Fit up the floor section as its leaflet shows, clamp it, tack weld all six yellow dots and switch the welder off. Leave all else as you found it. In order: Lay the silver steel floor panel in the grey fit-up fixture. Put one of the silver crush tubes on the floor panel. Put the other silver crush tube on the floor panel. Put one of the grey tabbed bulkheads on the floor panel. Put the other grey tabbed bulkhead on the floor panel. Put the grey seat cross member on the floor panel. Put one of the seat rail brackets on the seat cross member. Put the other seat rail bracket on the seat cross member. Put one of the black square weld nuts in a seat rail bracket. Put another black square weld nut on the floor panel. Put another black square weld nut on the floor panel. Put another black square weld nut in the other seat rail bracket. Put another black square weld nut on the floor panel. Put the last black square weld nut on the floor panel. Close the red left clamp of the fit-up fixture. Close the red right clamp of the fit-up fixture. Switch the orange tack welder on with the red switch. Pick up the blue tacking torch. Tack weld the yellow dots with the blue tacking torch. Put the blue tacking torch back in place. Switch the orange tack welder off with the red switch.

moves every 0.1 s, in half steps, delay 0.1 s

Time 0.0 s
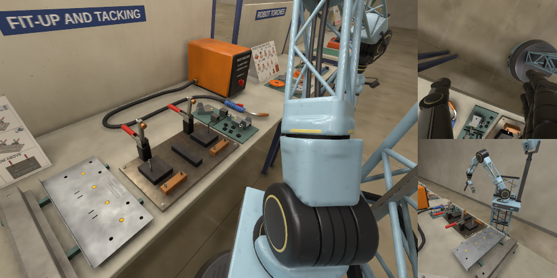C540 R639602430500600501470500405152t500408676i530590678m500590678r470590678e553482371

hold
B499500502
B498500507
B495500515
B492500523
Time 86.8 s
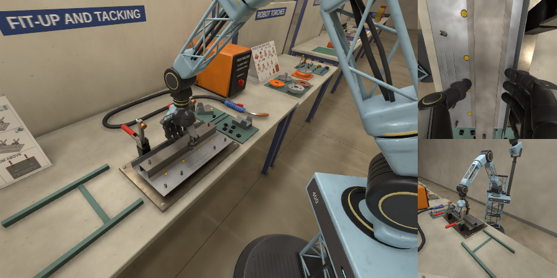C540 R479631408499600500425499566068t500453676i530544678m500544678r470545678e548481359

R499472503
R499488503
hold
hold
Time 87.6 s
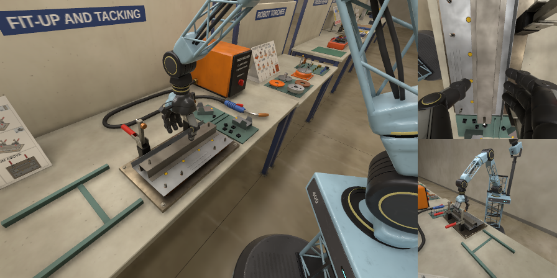C540 R479618410500600500426500567076t500449676i530549678m500549678r470549678e552478356

R504390529500506500500t500488500i500511500m500511500r500511500
R508386538499508498500t500490500i500509500m500510500r500510500
R513396562498512496500t500493500i500506500
R517416587498518495500
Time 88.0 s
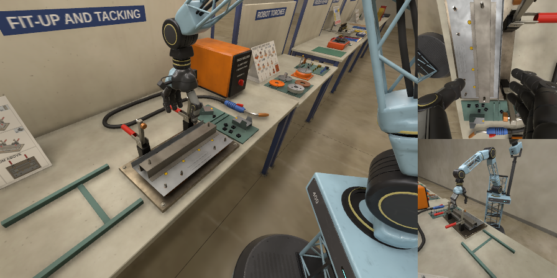C540 R481596417501600500429501571100t500438676i530561678m500561678r470561678e559473353

R520450609497522493500e493526549
R523478621497526493500
R527496630497526493500
R527500630497526493500
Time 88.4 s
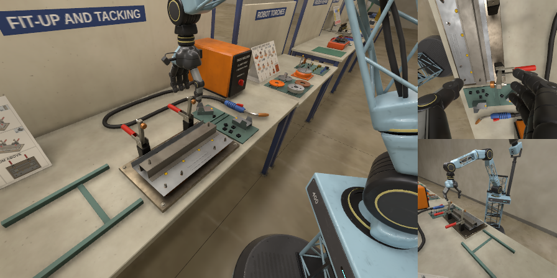C540 R485589441505600497442505582103t500436676i530562678m500562678r470562678e556479364

R525502629499528492500
R525506629499528492500
R526512626499526492500
R527524624499526494500
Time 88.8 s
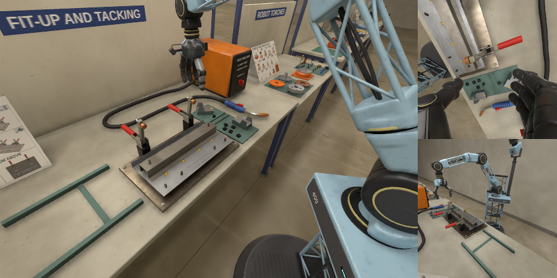C540 R491589466510599493459510591103t500436676i530562678m500562678r470562678e550493380

R522552613499524494500
R521578600499522494500
R515602579500518496500
R513614562501514497500
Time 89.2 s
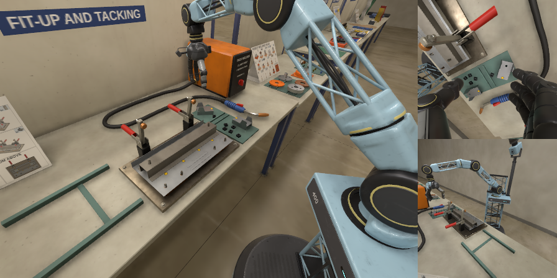C540 R495603487512599490474513596103t500436676i530562678m500562678r470562678e546513397

R510618552501510497500
R510620552501510497500
R510612546501510497500
R509598540501510497500
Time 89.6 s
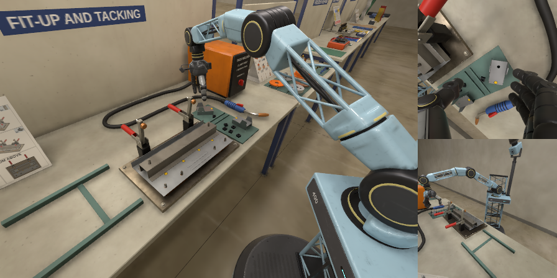C540 R497626497514598488482514597103t500436676i530562678m500562678r470562678e543533407

R507572530
R505550520500504500500
R501522508
hold
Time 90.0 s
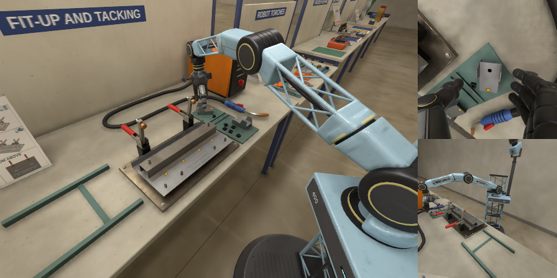C540 R498637502514598487486515598103t500436676i530562678m500562678r470562678e543544412

hold
hold
hold
hold
R497520499t500506500i500497500m500497500r500496500
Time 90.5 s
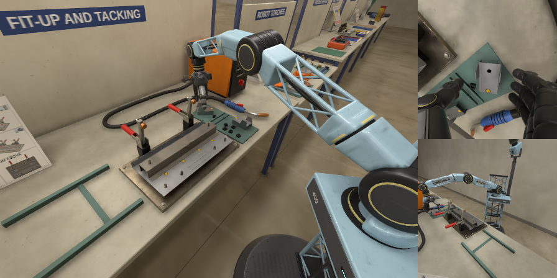C540 R498637502514598488486514598103t500436676i530562678m500562678r470562678e543543412

R497540499t500509500i500494500m500493500r500493500
R499554498t500512500i500490500m500490500r500490500
R499548498i500489500m500489500r500489500
R501536497i500489500m500489500r500489500
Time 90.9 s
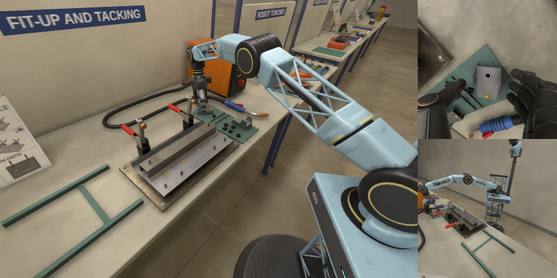C540 R498645502514598488486514598086t500445676i530554678m500554678r470554678e542548413

R500522500t500504500i500489500m500489500r500489500
R500508500t500506500i500489500m500489500r500489500
Rt500509500i500488500m500488500r500488500
R499504498500498500500t500511500i500488500m500488500r500488500
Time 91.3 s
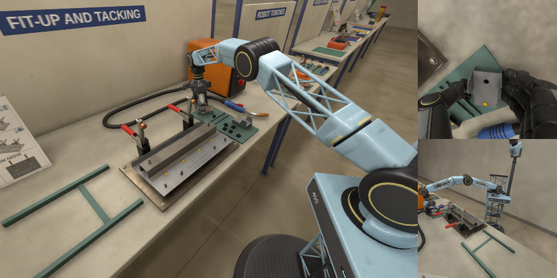C540 R498649502514598488486514598067t500451676i530541678m500541678r470540678e542549413

Rt500511500i500488500m500488500r500488500
Rt500503500i500498499m500499500r500499500
Rt500506498i500495498m500498499r500498499
Rt500513497i500492497m500495498r500495498
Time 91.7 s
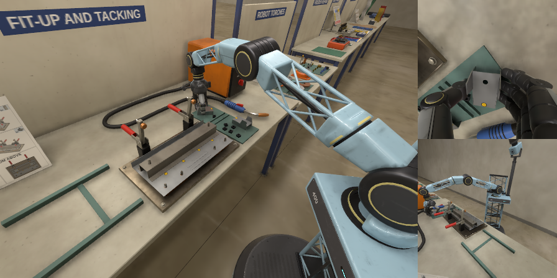C540 R497649502514598489485514598055t500457676i530538679m500535678r470534678e542549413

Rt500518496i500488498m500491498r500491498
Ri500488498r500491498
R502490499i500487498m500489498r500489498
R502472499t500517496
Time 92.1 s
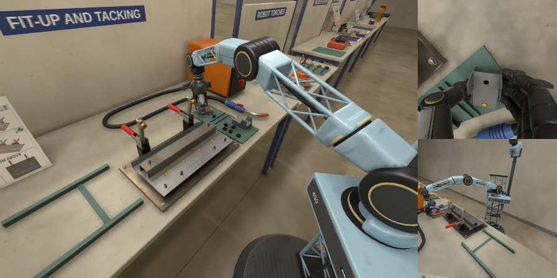C540 R497649502514598489485514598053t500459676i530537679m500535678r470534678e542549413

R507444490500506500500
R511418475503518501500
R515402460503528501500
R521398449504536500500
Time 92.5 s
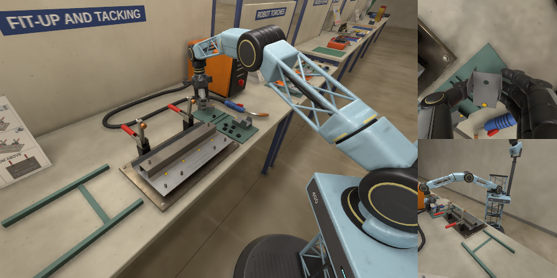C540 R499635498512599488495512599053t500459676i530536679m500535678r470534678e543534408

R525396443505542502500
R528394439505546502500
R526396436503548503500
R524408430503556503500
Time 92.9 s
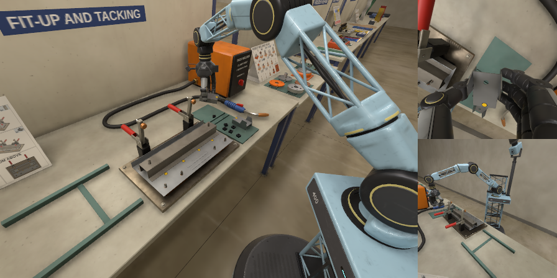C540 R504615486507599489526509596053t500459676i530536679m500535678r470534678e547509395

R521422425503562503500
R518446426503566501500
R513470431501568502500
R510488434501570502500
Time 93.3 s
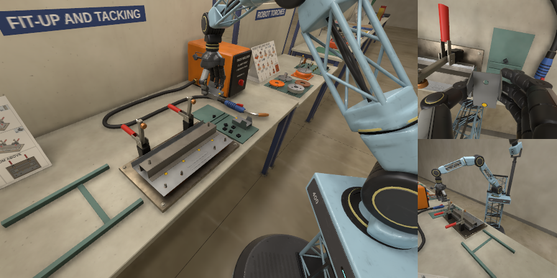C540 R508604471499600491565508575053t500459676i530536679m500535678r470534678e551492379

R510494434502570504500
R508496435499568503500
R509498437497568503500
R507500438497568503500
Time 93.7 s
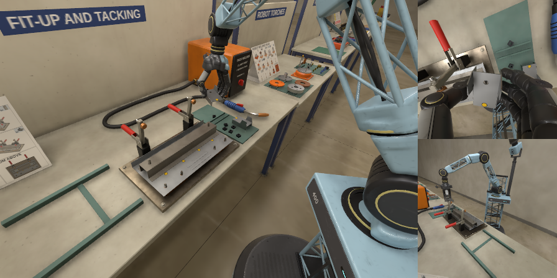C540 R509603458492599492593510535053t500459676i530536679m500535678r470534678e553483367

R505504438497568503500
R502514440496568502500
R496530447495568502500
R491550451495566502500
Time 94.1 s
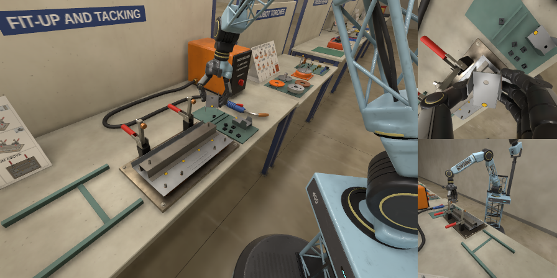C540 R510607446487599495598513488053t500459676i530536679m500535678r470534678e553478357

R488566457495566504500
R481580462495564504500
R479580468495558502500
R485564476496544502500
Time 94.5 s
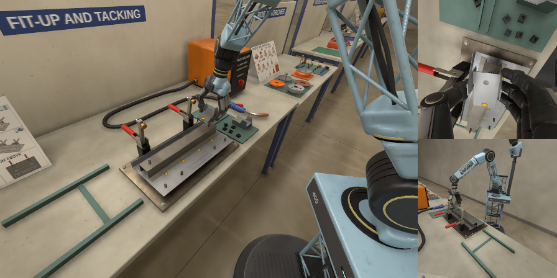C540 R506622438483598498583514446053t500459676i530536679m500535678r470534678e546481355

R492542486498528501500
R498518495501514502500
hold
hold
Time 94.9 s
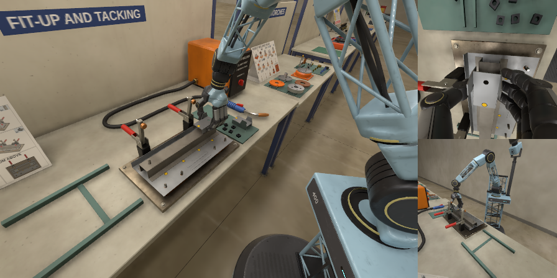C540 R505627437482598500574514435053t500459676i530536679m500535678r470534678e543483354

hold
hold
R505500496502498505500i500490498r500489497
R508500494507496510500
R514500492508496514500
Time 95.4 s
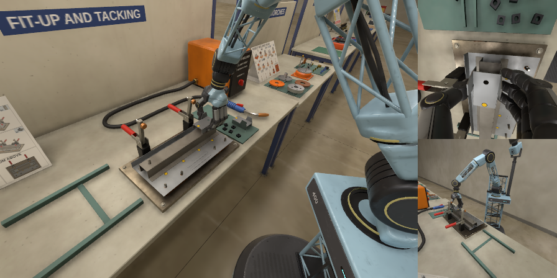C540 R505628436480598501575516436053t500459676i530536679m500535678r470534678e546481355

R510500493508496514500
R506506495507498510500
R504508498
R496508502
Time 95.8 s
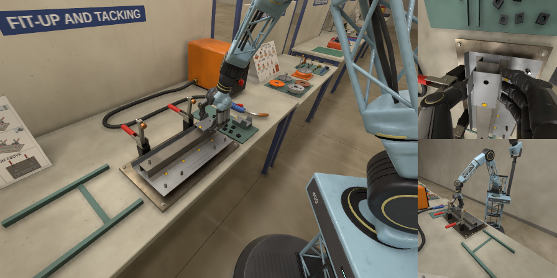C540 R507628435472596506575526439053t500459676i530536679m500535678r470534678e551478356

R492504506499500498500
R492502506495500494500
R494502505491500489500
R495506504488500488500
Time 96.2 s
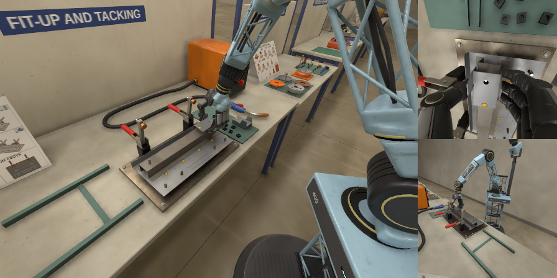C540 R506630436475597504575522438053t500459676i530536679m500535678r470534678e547481357

R499508503488500488500
R500512500492500493500
R502516499
R502516499
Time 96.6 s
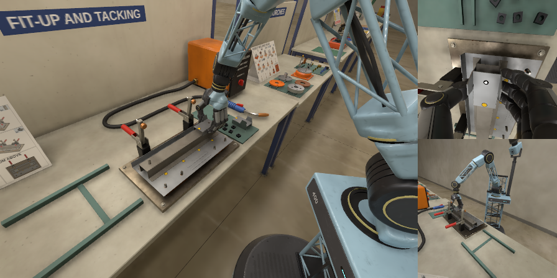C540 R505632436481598497576513437053t500459676i530536679m500534678r470533678e542485358

R500516500
R500512500
R500508500
hold
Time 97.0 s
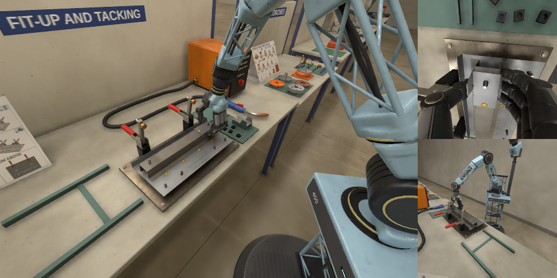C540 R505635436481598497576513437053t500458676i530535679m500534678r470533678e541486359

R501500497
hold
hold
R500500500t500513498i500493498m500492498r500492498
Rt500504499i500498499m500497499r500497499
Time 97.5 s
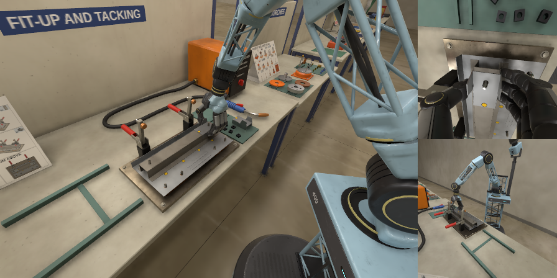C540 R505635436481598497576513437053t500458676i530535679m500534678r470533678e541486359

Rt500499500i500501500m500501500r500501500
hold
Ri500501500m500501500r500501500
Rt500499500i500501500m500501500r500501500
Rt500497500i500503500m500503500r500503500
Rt500493500i500508500m500508500r500508500
Rt500490500i500511500m500511500r500512500
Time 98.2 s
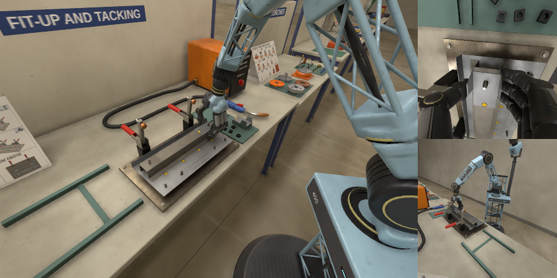C540 R505635436481598497576513437060t500455676i530539679m500538678r470537678e541486359

Rt500489500i500512500m500513500r500514500
Rt500489500i500511500m500512500r500513500
Rt500489500i500511500m500512500r500512500
Rt500489500i500511500m500511500r500511500
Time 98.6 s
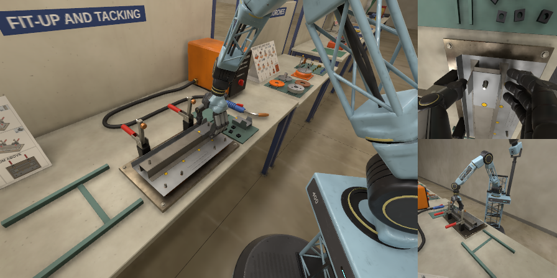C540 R505635436481598497576513437086t500443676i530553679m500553678r470553678e541486359

hold
Rt500497500
hold
Rt500501500
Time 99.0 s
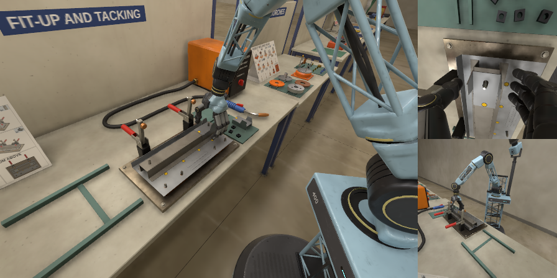C540 R505635436481598497576513437103t500435676i530562679m500561678r470561678e541486359

R500498500
R500494500
R500480500
R502464499
R509446505502494499500
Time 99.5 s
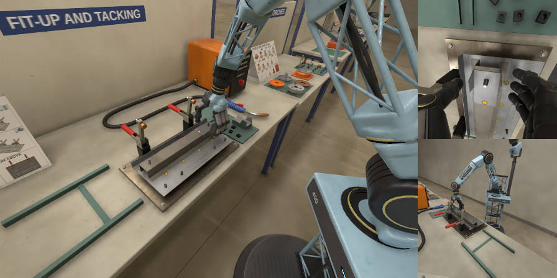C540 R505632436481598497576513437102t500436676i530562679m500561678r470561678e543485358

R519438513504484498500
R542444530506462499500
R564458546509444500500
R582474555512432501500
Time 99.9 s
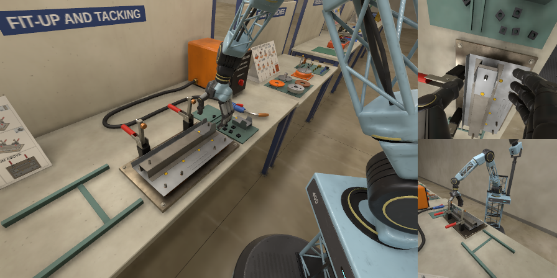C540 R513621442482598498589515457102t500436676i530562679m500561678r470561678e550480358

R584484556512428503500
R584492556512426501500
R585496558512428501500
R584502556512428501500
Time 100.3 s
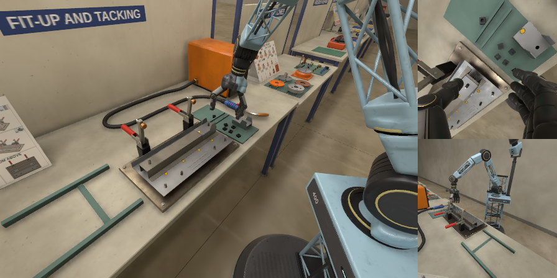C540 R530619453482598497598518508102t500436676i530562679m500561678r470561678e561478367

R584508556512428503500
R584530555512428503500
R579554554512432503500
R568574544512442501500
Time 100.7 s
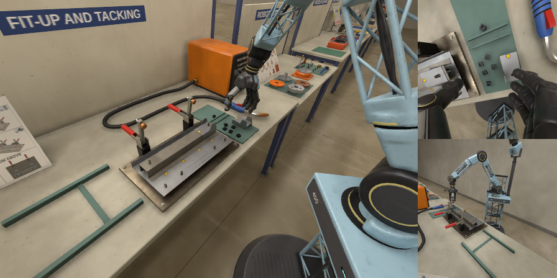C540 R547624465482598497581517556102t500436676i530562679m500561678r470561678e571482380

R555576535510454502500
R537562525507470501500
R525540517504480500500
R510520507
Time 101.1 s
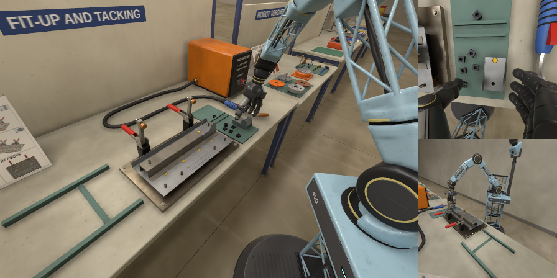C540 R556637471482598497565514575102t500436676i530562679m500561678r470561678e576488390

hold
hold
hold
hold
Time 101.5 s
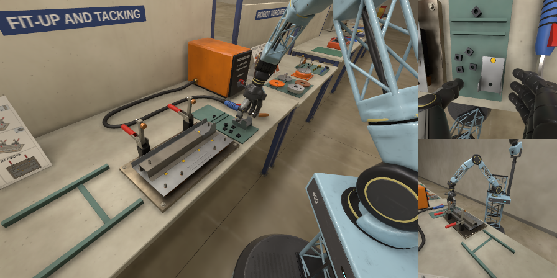C540 R556638471482598497564514576102t500436676i530562679m500561678r470561678e576489391

R503520503500504500500t500502500m500499500r500499500
R507540506500508500500t500506500i500496500m500495500r500496500
R507554506500508500500t500509500i500493500m500492500r500492500
R503548503t500511500i500490500m500490500r500490500
R502534499i500489500m500489500r500489500
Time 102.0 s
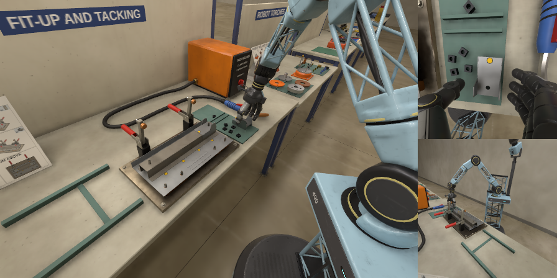C540 R557645472482598497567514573090t500442676i530557679m500556678r470556678e575493396

R500520500t500506500i500489500m500489500r500489500
R500508500t500505500i500489500m500488500r500488500
Rt500507500i500489500m500488500r500488500
Rt500509500i500489500m500488500r500501500
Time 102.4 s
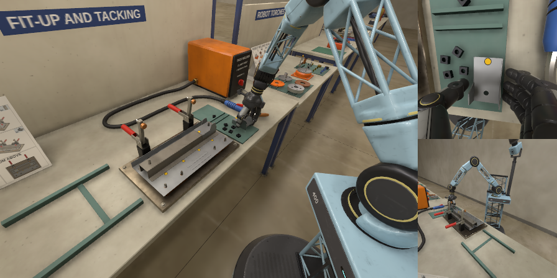C540 R557649472482598498567514573069t500449676i530544679m500542678r470544679e575495397

Rt500511500i500488500m500489500
Rt500512500i500488500m500499500
R498502496t500508500i500499499m500500499
Rt500505499i500496498m500494498r500495499
